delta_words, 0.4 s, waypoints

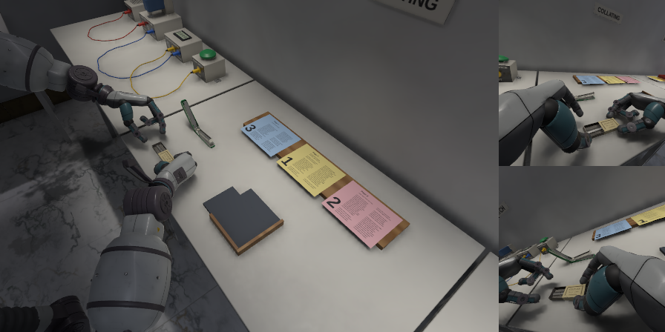R -243 655 601, -47 55 70, 83 1 55, 15, tips 22 34 153, 23 83 154, 9 55 81. L -314 629 703, 42 72 -54, -86 13 -50, 25, tips 21 -27 153, 22 -89 155, 9 -54 93. Base. Camera 1453, 0 75 66, 100 0 0

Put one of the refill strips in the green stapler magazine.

R right 0 close 15t500504499i500496499m500500501 L right 8 up 2 away 1 tipaway 8 cw 14 tipright 6 open 1t500500500i500500500m500500500 B500500500
